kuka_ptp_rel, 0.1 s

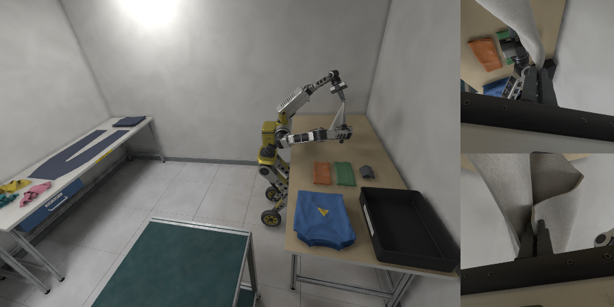R joints 116 23 -127 82 -145 -43 69, 513 66 1035, 1 98 -19, -100 0 -5, 3. L joints 136 26 -91 61 -55 89 118, 493 87 1258, 37 -47 -81, 85 -19 49, 4. Torso joints 300. Base. Camera 148 -1687 1913, -29 79 -54, 96 26 -13

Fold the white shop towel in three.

R: PTP_REL {A1 0.93, A2 1.68, A3 1.00, A4 4.65, A5 1.29, A6 5.83, A7 -1.81}
R: GRIP(0.0)
L: PTP_REL {A1 0.45, A2 1.25, A3 0.09, A4 1.55, A5 0.32, A6 0.43, A7 0.96}
L: GRIP(2.3)
